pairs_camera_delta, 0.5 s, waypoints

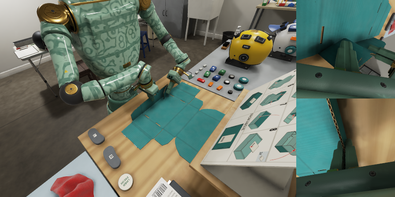R 20 1 772, 23 60 77, -72 -43 55, 3. L 122 -41 826, -42 91 3, -49 -20 -85, 0. Base. Camera 591, -7 -72 -69

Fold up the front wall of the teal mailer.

R: position x=+0 y=+0 z=+1 rotation rx=+0.1 ry=-0.2 rz=+0.0 grip=-2 | L: position x=+29 y=-6 z=+4 rotation rx=-0.1 ry=-0.1 rz=+0.1 | base forward=+0 left=+0 turn_left=+0.0
